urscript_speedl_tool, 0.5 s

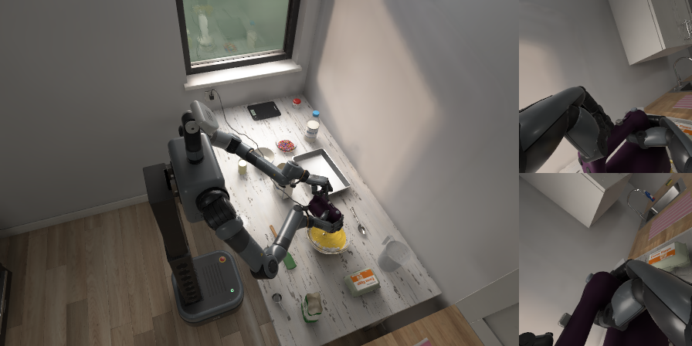R 464 1312 801, 79 -2 61, 61 6 -79, 27, tips 17 17 124, 25 63 123, 6 59 124, -16 80 121. L 402 1254 864, 50 75 -43, -82 57 2, 0, tips 23 -43 81, 23 -47 124, 6 -44 75, -13 -41 67. Base. Camera 1552, 5 78 62, 100 -6 0

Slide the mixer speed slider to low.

speedl(in_tool([0.000, 0.000, 0.000, 0.00, 0.00, 0.00]), a=5) # right
rq_move(222) # right
set_thumb([0.000, 0.000, 0.000]) # right
set_index([0.000, 0.000, 0.000]) # right
set_middle([0.000, 0.000, 0.000]) # right
set_ring([0.000, 0.000, 0.000]) # right
speedl(in_tool([0.018, -0.010, 0.024, 0.00, 0.00, 0.00]), a=5) # left
rq_move(255) # left
set_thumb([0.000, 0.000, 0.000]) # left
set_index([0.000, 0.000, 0.000]) # left
set_middle([0.000, 0.000, 0.000]) # left
set_ring([0.000, 0.000, 0.000]) # left
set_base([0.000, 0.000, 0.000])
